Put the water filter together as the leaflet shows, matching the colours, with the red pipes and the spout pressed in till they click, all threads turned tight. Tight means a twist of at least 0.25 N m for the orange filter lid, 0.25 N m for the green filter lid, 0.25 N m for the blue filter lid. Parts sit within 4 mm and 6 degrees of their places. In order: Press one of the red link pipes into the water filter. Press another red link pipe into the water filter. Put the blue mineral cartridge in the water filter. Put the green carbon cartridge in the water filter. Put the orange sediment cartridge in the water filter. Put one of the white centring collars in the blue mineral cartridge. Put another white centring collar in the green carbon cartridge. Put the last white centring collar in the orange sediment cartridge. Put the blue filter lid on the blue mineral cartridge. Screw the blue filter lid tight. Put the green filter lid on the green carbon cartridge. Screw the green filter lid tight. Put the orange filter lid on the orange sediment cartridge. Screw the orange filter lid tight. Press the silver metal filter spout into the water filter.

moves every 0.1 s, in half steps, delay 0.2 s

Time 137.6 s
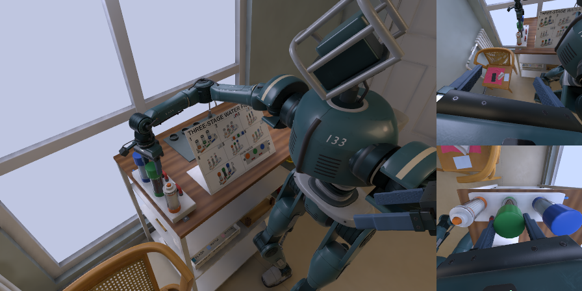C541 R430679429500600499426500567058e483624484 L558594315431560540569538562110e651610282

R503500501499620498500
R502500499497620499500
R502500499497622499500
R502500499497622499500
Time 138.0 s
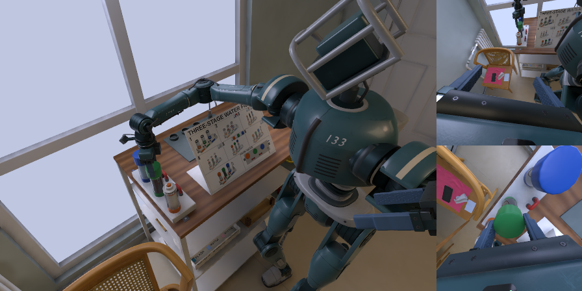C541 R430679429499600500504500600058e483624484 L558594315431560540569538562110e651610282

R502502499497622499500
R502502499497620499500e502498503
R502502499497622499500
R502502499497620499500
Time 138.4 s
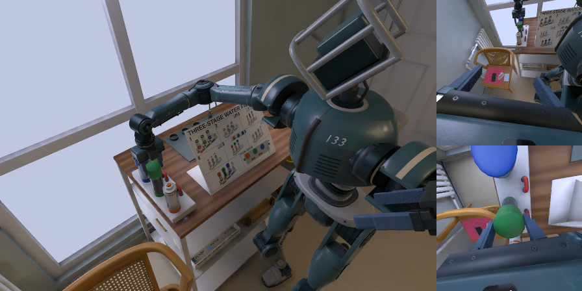C541 R430679429499600501580500560058e483625483 L558594315431560540569538562110e651610282

R502502499497620499500
R502502499497612499500
R502500499498572501500
R502500499498528501500
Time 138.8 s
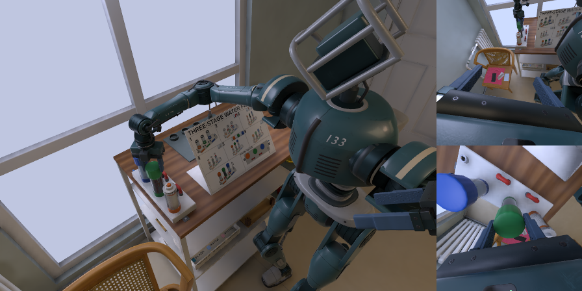C541 R430679429500600501598500478058e483625483 L558594315431560540569538562110e651610282

hold
hold
R502500499500500500511
hold
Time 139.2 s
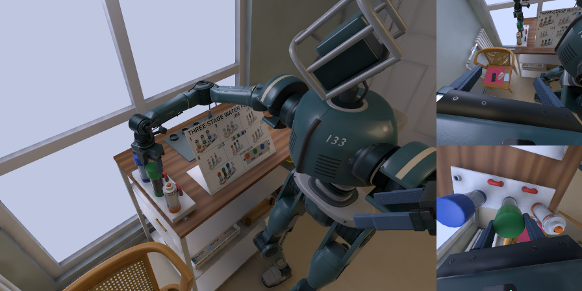C541 R430679429500600501590500457058e483626483 L558594315431560540569538562110e651610282

hold
R498500501
R498500501498492501500
R498500501500454500500
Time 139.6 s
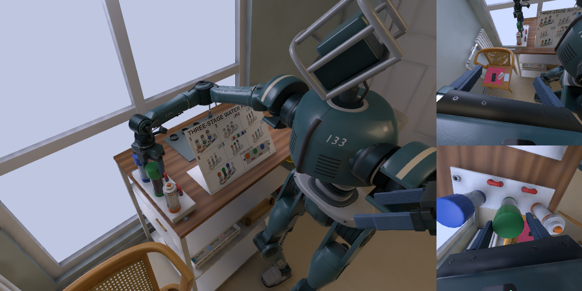C541 R430679429500600501590500457069e483626482 L558594315431560540569538562110e651610282

R500500500500412500500
R500500500500392500500
R500500500500388500500
R500500500500388500500
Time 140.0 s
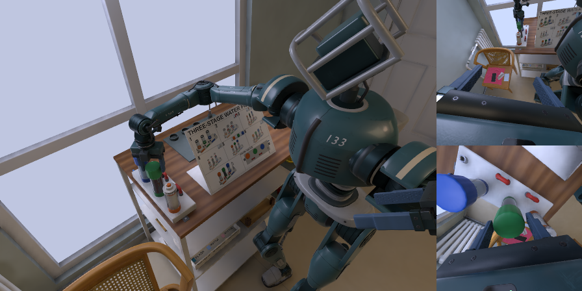C541 R430679429500600501600500498069e483626483 L558594315431560540569538562110e651610282

R500500500500386500500e498488501
R500500500500386500500
R500498500500386500500
R501500502500388500500
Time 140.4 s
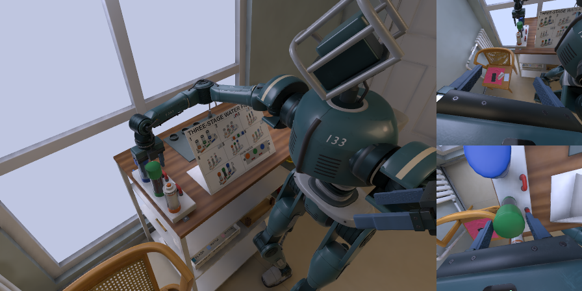C541 R430679429500600500570500572069e483625483 L558594315431560540569538562110e651611282

R500500500498386501500
R500500500498388501500
R500500500500388500500
R500500500500388500500
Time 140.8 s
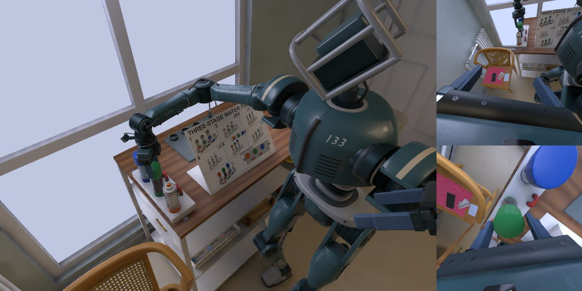C541 R430679429500600499495501600069e483624483 L558594315431560540569538562110e651611282

R500500500500386500500
R500500500500386500500
R500500500500386500500
R500500500500386500500
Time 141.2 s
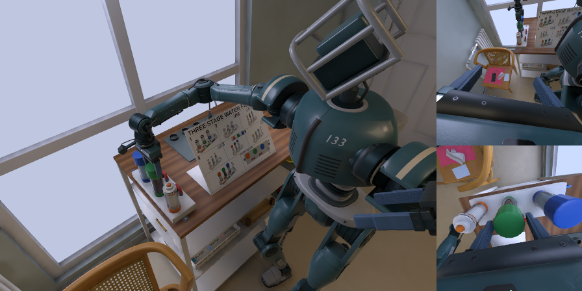C541 R430679429500600499424501565069e483624483 L558594315431560540569538562110e651611282

R500500500500388500500
R498500501500386500500e501492502
R498500501500388500500
R498500501500388500500
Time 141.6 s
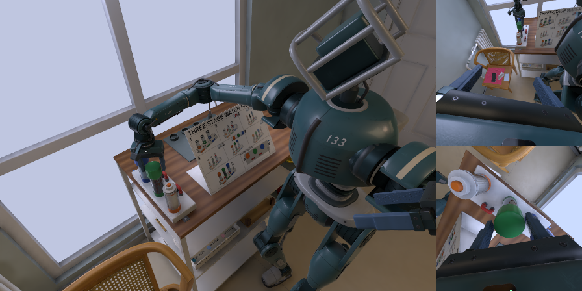C541 R430679429501600500401501488069e482624483 L558594315431560540569538562110e651611282

R500502500500394500485
R500500500500432500500
hold
R500500500500496500500
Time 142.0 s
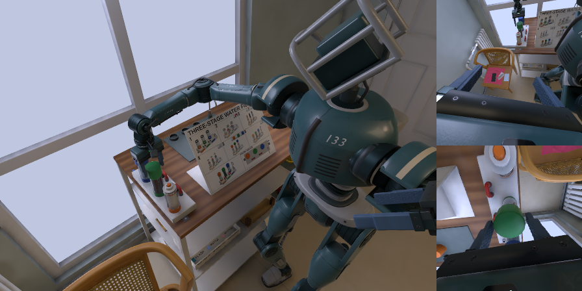C541 R430679429501600500436501423064e482623483 L558594315431560540569538562110e651610282

R500500500500508500500
R500500500500546500500
R502500499500586500500
R502500499500608500500
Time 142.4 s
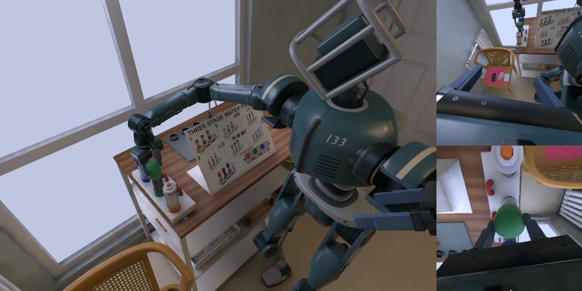C541 R430679429501600500436501424059e482623483 L558594315431560540569538562110e651610282

R502500499500612500500
R500500500500614500500
R500500500500614500500e502496503
R500500500500614500500
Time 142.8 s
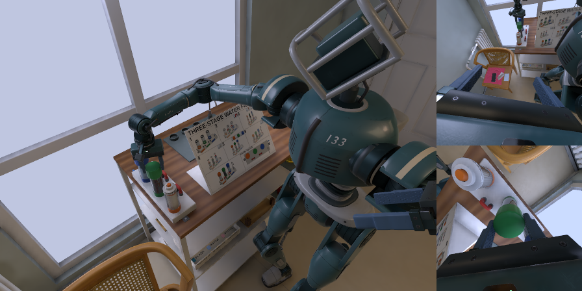C541 R430679429501600500401501490059e482624483 L558594315431560540569538562110e651610282

R500500500500612500500
R500500500500614500500
R500500500500614500500
R500500500500614500500
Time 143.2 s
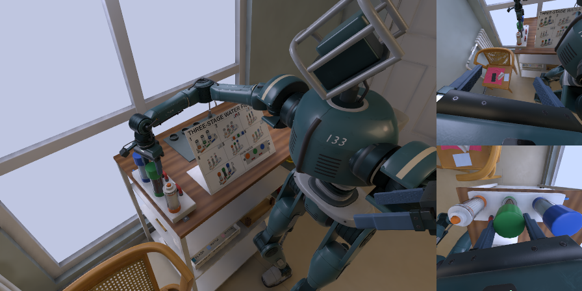C541 R430679429500600499424501565059e483624483 L558594315431560540569538562110e651610282

R500500500500614500500
R500500500500614500500
R500500500500614500500
R500500500500614500500e500498500
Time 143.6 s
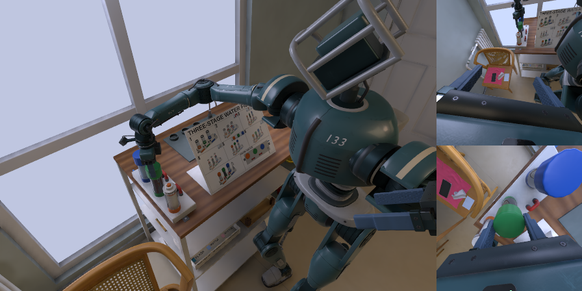C541 R430680429500600500496500600059e483624483 L558594315431560540569538562110e651610282

R498500501500614500500
R498500501500614500500
R498500501500614500500
R499500503500614500500
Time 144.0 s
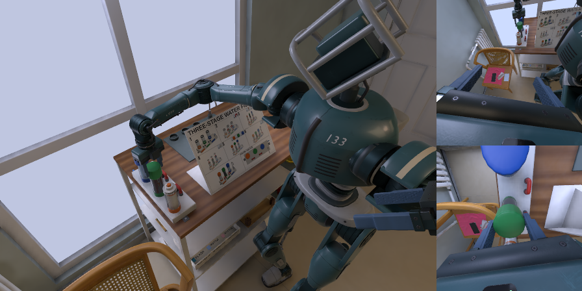C541 R430680428499600500571500571059e483625483 L558594315431560540569538562110e652610282

R499500503500614500500
R499500503500614500500
R501500502500606500500e500500500
R501500502500568500500
